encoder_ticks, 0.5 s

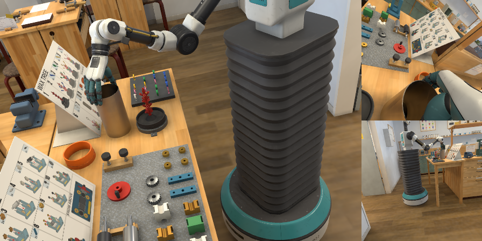R joints 42 8 81 28 -92 -30, 611 -222 1026, 0 0 -100, 81 59 0, 96, tips 15 -12 123, 21 103 125, 4 103 125, -12 105 121, -28 97 106. Torso joints 430. Base. Camera 864 859 1657, -35 -72 -60, -83 54 -16
2531,2134,2969,2369,999,1702,96,15,-12,123,21,103,125,4,103,125,-12,105,121,-28,97,106,430,0,0,2048

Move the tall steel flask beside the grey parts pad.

2533,2134,2965,2368,1001,1701,79,17,34,125,20,76,128,4,89,126,-12,91,122,-28,97,106,430,0,0,2048
